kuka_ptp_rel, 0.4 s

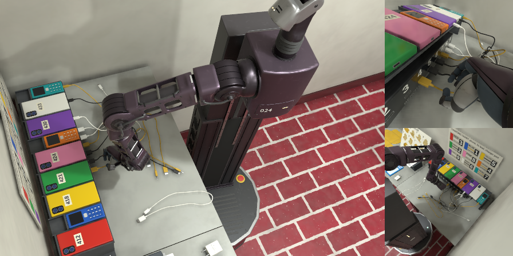R joints -9 77 -76 95 41 -60 -130, 5 -505 41, 7 -42 -91, -99 -17 0, 6, tips 15 26 90, 15 53 92, 5 37 62, -8 34 55, -18 33 49. Torso joints 841. Base. Camera 720 -540 1450, -48 23 -84, 24 96 12

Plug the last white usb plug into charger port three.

PTP_REL {A1 -0.67, A2 2.60, A3 -0.19, A4 6.66, A5 -1.42, A6 -2.53, A7 3.78}
GRIP(5.8)
SET_base({forward -0.1, left 0.3, turn_left -0.03})
